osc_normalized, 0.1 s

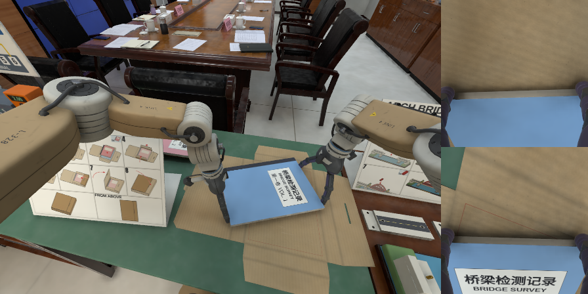R 519 -209 22, -7 13 -99, -92 -38 2, 126, tips 0 -75 146, 0 75 146. L 399 77 18, 6 -18 -98, 92 39 -2, 126, tips 0 75 146, 0 -75 147. Base. Head 13 46. Camera 103 17 564, 68 15 -72, 22 -98 0

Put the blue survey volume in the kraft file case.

[-0.014, 0.011, -0.002, 0.001, -0.002, 0.057, -0.88, 0.000, 0.000, 0.000, 0.000, 0.000, 0.000, -0.065, -0.016, 0.001, -0.002, 0.004, 0.056, -0.88, 0.000, 0.000, 0.000, 0.000, 0.000, 0.000, 0.000, 0.000, 0.000, 0.000, 0.000]
